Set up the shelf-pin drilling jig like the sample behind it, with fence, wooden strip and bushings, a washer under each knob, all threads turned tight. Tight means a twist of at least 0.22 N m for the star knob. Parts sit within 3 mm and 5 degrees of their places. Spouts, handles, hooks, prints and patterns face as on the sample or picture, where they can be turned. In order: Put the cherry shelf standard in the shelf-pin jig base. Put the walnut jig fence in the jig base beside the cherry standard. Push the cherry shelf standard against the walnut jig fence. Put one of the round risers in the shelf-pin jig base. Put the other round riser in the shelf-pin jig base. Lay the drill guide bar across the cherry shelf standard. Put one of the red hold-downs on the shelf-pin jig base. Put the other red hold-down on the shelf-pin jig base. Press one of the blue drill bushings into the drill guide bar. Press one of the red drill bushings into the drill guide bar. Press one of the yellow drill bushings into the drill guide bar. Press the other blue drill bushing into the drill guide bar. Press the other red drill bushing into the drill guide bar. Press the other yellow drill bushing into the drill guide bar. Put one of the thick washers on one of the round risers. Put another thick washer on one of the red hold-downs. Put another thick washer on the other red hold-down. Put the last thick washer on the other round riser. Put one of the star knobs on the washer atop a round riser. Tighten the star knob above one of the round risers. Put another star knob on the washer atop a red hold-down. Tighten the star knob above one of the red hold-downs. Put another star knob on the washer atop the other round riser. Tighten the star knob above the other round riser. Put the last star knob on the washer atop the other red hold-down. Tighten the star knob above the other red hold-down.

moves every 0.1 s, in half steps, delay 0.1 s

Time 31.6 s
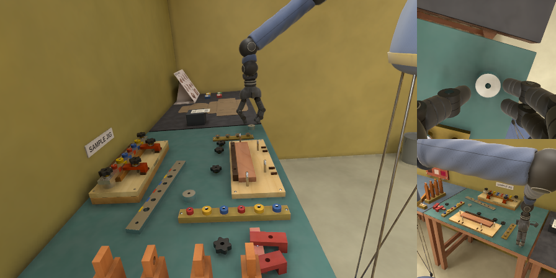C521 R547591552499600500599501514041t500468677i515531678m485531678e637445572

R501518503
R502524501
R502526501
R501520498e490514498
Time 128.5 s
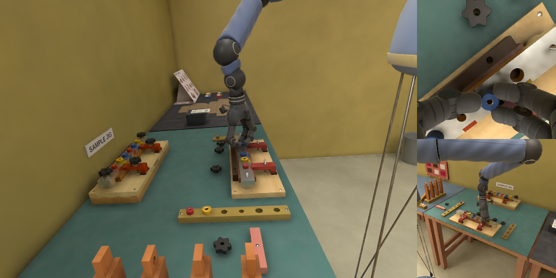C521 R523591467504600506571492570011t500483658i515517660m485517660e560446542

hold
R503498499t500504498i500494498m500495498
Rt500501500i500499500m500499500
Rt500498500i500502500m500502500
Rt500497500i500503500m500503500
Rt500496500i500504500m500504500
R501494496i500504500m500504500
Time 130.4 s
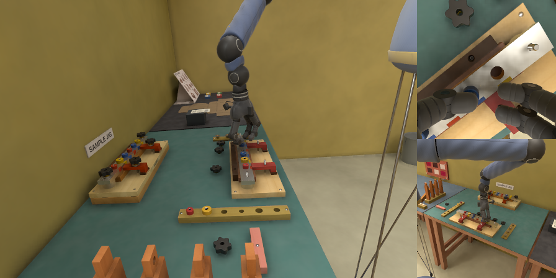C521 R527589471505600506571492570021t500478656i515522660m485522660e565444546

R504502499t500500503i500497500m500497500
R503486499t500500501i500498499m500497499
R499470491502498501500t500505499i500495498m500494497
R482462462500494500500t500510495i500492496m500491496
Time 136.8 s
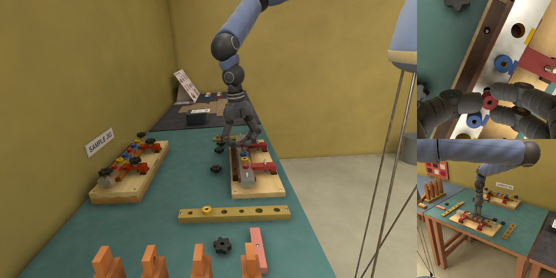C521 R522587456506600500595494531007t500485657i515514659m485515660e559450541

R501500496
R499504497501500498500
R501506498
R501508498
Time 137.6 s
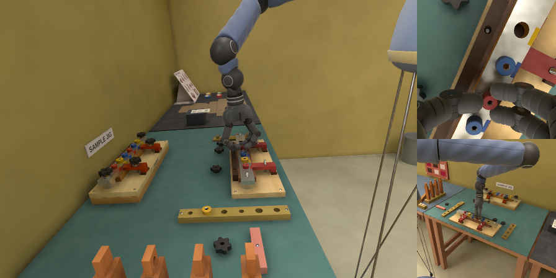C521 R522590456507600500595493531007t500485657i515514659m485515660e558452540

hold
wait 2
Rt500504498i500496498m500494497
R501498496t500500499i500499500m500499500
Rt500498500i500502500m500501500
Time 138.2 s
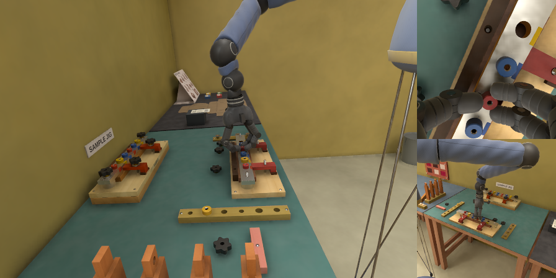C521 R522591456507600500595493531007t500485658i515514659m485515660e558453540

Rt500497500i500503500m500503500
Rt500496500i500504500m500504500
R503494499i500504500m500504500
R501478498
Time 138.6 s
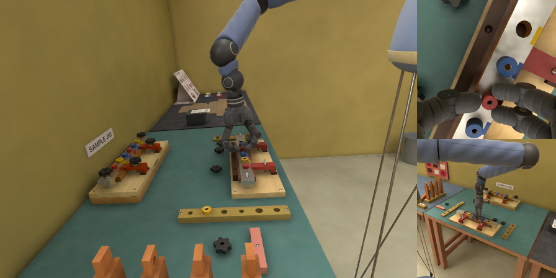C521 R522591456507600500595493531013t500482658i515516660m485517660e558453540

R503464497i500502500
R516470502503500499500
R528486506506500500500t500499501
R528500506
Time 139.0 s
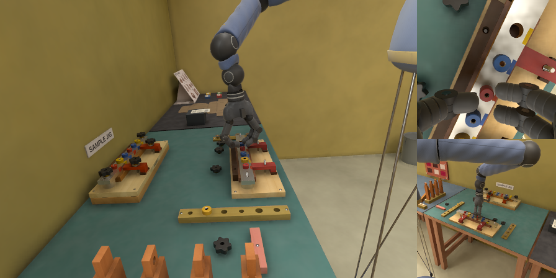C521 R524586456507600501595493531018t500480658i515519660m485520660e559450541

R522510504
R512516502
R504518499e499508497
R503512499
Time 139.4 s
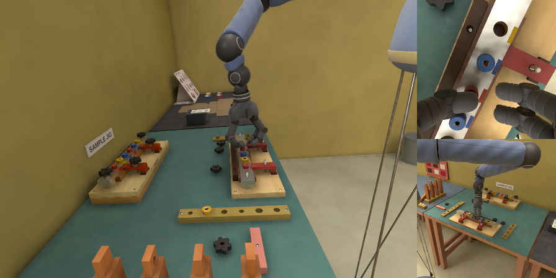C521 R528588457507600503595493531018t500479658i515519660m485520660e560452542

R503506499501500498500
R504506499t500498503
hold
Rt500497504
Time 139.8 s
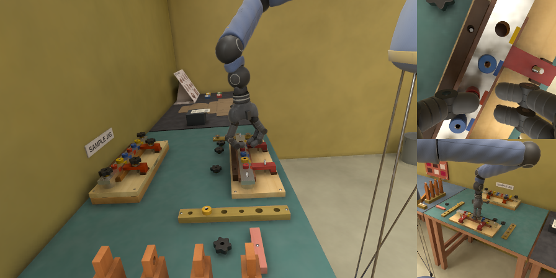C521 R528589457507600503595493531017t500480656i515519660m485520660e560451542

hold
R504500499t500493505i500504501m500503500
R505484498t500492505
R498470487500500500500
R480466456t500497501i500501500
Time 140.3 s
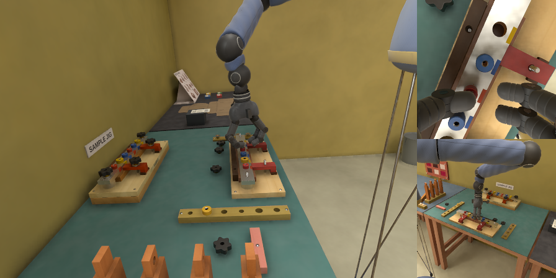C521 R528587457507600503595493531026t500474661i515522660m485522660e560451542

R465472428500502500500t500501499
R455482412500502500500t500503498e433502439
R455490407e431504432
R457494408499502502500e434506429
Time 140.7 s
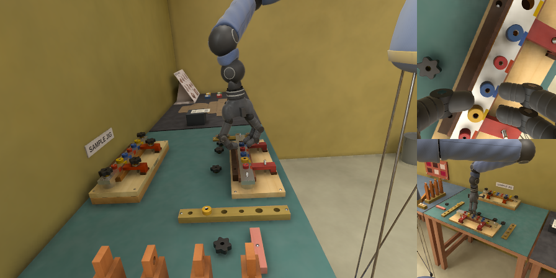C521 R520582442507600502595493530026t500474660i515523660m485523660e550449533

R458498410e440508431
R456500410499502504500t500500499
R455500407
R455504407
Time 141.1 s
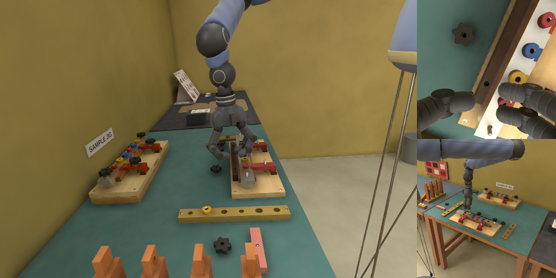C521 R510582423505600502596494528025t500475659i515523660m485523660e535451517

R455506407501502504500
R455508407
R456510410e458512421
R457514412499502502500
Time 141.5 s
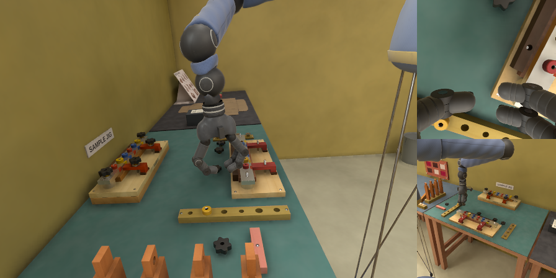C521 R500584403504600502596495527025t500475658i515523660m485523660e524455498

R457518412499502504500
R460524415
R465528428499502504500
R477530451
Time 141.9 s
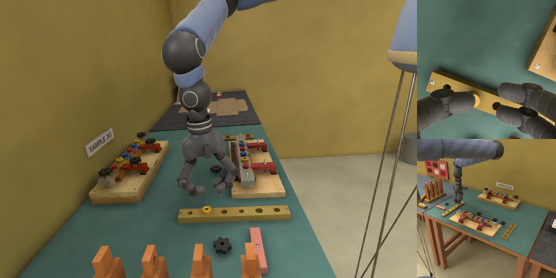C521 R491589384503600501596496526025t500475658i515523660m485523660e516459480

R490524475
R499512491
R501502498
hold
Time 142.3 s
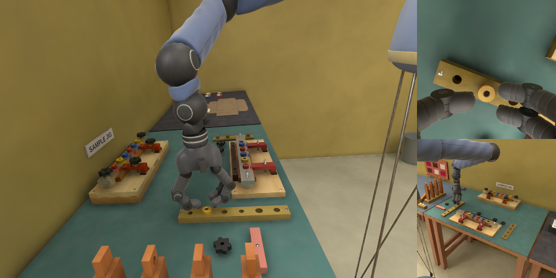C521 R488594380503600501597497526025t500475658i515523660m485523660e515463473

hold
R501512496
R500526494
R502528494
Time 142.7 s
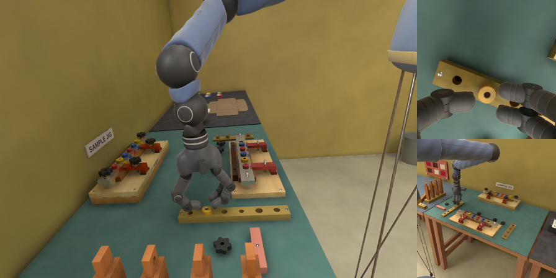C521 R488595379502600501597497526025t500475658i515523660m485523660e515464473

R501520496t500504500i500495500m500495500
R501512498t500505500
Ri500495500m500495500
Rt500500501i500499500m500495500
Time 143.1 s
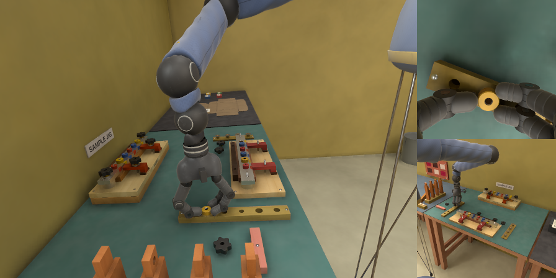C521 R488599379502600501597498526018t500479658i515519661m485519660e515467471

Rt500502498i500497498m500497498
Rt500506496i500493496m500495496
Rt500510494i500491495m500493495
Rt500509496m500494497
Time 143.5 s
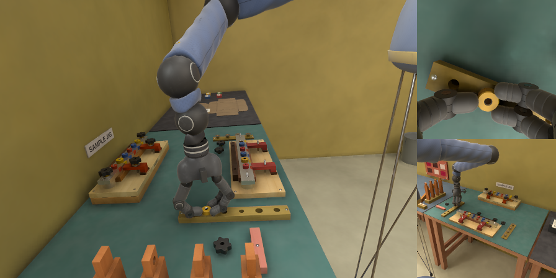C521 R488600379502600501597498526016t500480657i515518660m485517659e515468472

Rt500509496i500490496m500492497
R503492499
R503482499e497484501
R503470503
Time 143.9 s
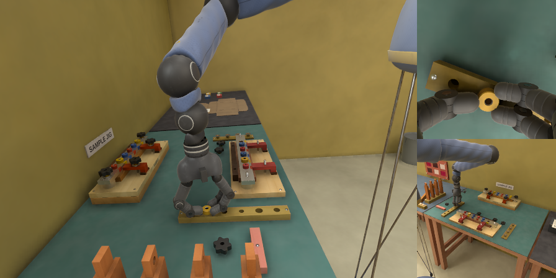C521 R488598379502600501597498526015t500480657i515518660m485517660e515466472

R505460508
R513454530
R523454559
R533458580499500497500
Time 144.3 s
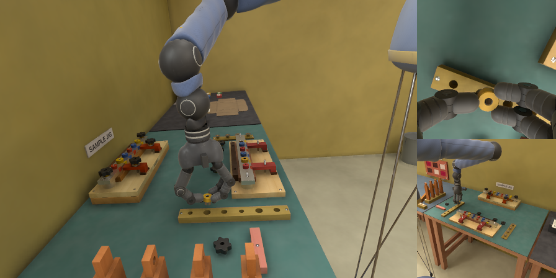C521 R491590386502600501597498526015t500480657i515518660m485517660e517460480

R537464592
R536470594
R536474594e543474588
R536480594501498496500e546476585
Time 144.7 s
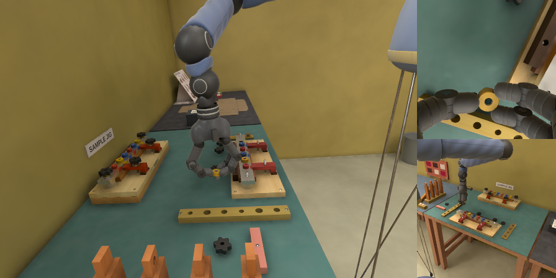C521 R497584404502600500597498526015t500480657i515518660m485517660e523456496

R537484596e553482587
R539484597e558482587
R539486599501500498500e562480586
R537488596
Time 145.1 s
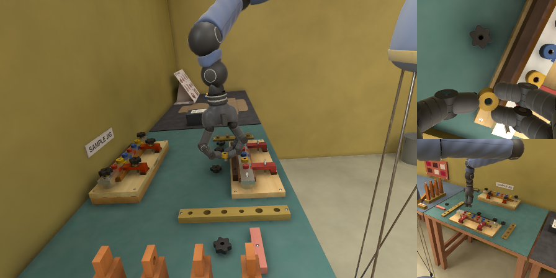C521 R505581426504600500596496527015t500480657i515518660m485517660e534450515

R537492596
R537494596501500498500
R537496596e576488572
R537498596501500498500e577486568
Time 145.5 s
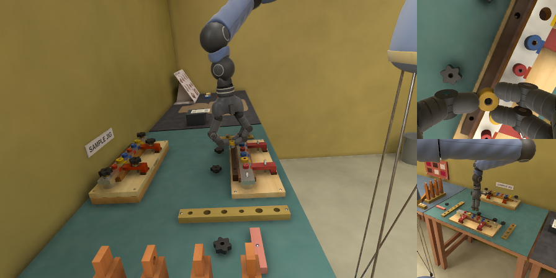C521 R514579451505600500596496527015t500480657i515518660m485517660e554447537

R537502596501500498500e581490565
R538510595501500496500
R535516591
R530524570
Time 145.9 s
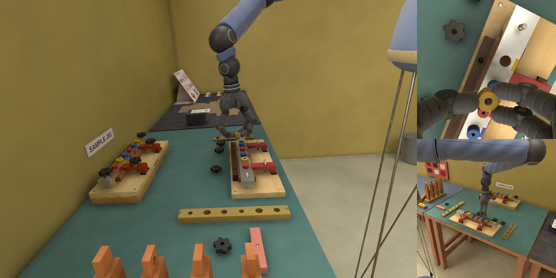C521 R522582472506600500596494527015t500480657i515518660m485517660e571446550

R520528545
R508522518
R503508503
Rt500509497i500489494
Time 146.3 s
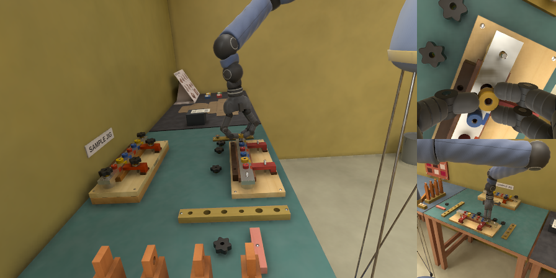C521 R524587478507600500596494527015t500480657i515518660m485516660e576448553

hold
hold
hold
R501498498503500499500
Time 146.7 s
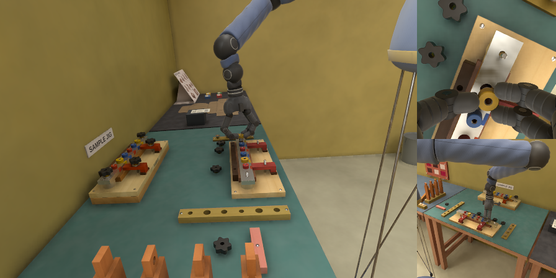C521 R524587478506600500596494527015t500480657i515518660m485517660e576448553

R501500498
R501500498503500499500
R503500499504500499500
R501502498
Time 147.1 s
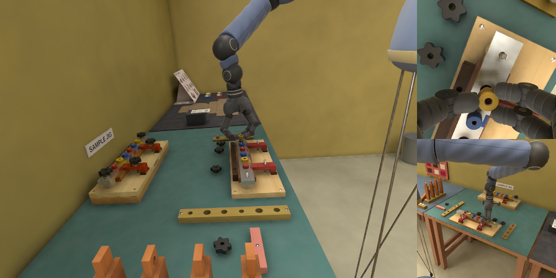C521 R524587479507600502596492527015t500480657i515518660m485517660e574448552

R501504498
R501506498
R501508498
R501508496
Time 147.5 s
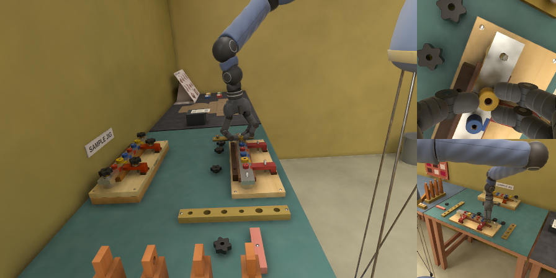C521 R524589479507600503596492527015t500480657i515518660m485517660e573449551

R503506497e497504497
R503506499e498498499
R503506499e502504501
hold
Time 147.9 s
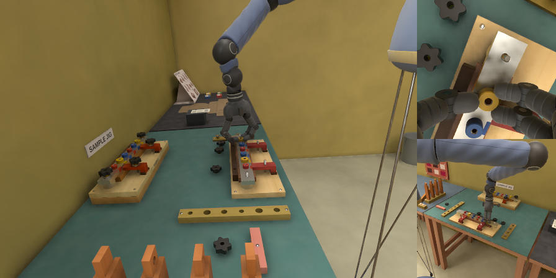C521 R524591479507600503596492527015t500480657i515518660m485517660e572449551

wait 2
Rt500504498i500494497m500496498
R503498497t500501500i500499500m500499500
Rt500498500i500502500m500502500
Rt500497500i500503500m500503500
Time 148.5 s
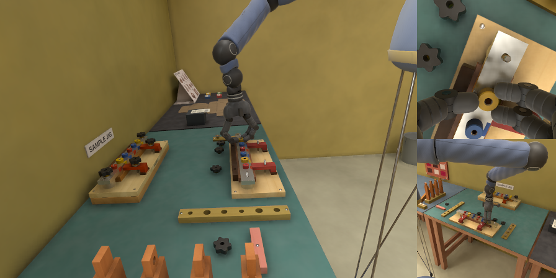C521 R524591479507600503596492527016t500480658i515518660m485517660e572450551

Rt500496500i500504500m500504500
R501494498i500504500m500504500
R501476498t500497500
R503462497t500499501m500503500
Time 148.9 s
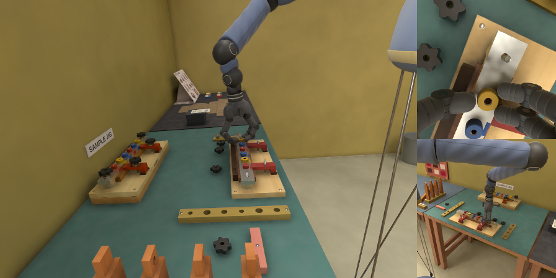C521 R524591479507600503596492527024t500476658i515523661m485521660e573450551

R516470502
R530486506
R531500507498500499500
R523508506
